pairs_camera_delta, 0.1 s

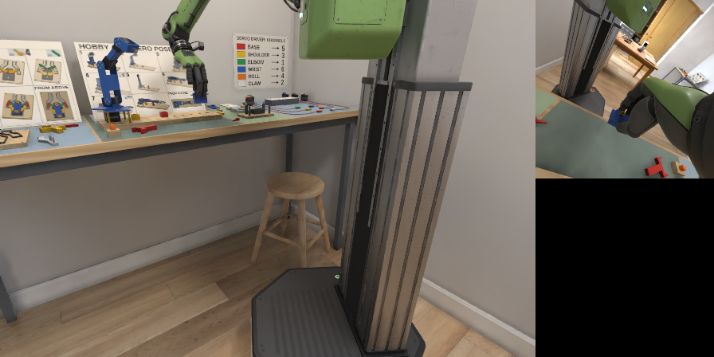R -219 -275 914, 9 96 27, 52 18 -84, 15, tips 15 31 124, 24 60 125, 6 61 125, -10 42 56. Base. Camera 990, 0 -93 -37

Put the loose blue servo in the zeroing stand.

position x=+0 y=+0 z=+0 grip=-15 thumb thumb_x=+2 thumb_y=+17 thumb_z=-6 index index_x=-1 index_y=-9 index_z=-3 middle middle_x=+0 middle_y=-7 middle_z=-3 ring ring_x=+0 ring_y=+0 ring_z=+0 | base forward=+1 left=+0 turn_left=-0.1
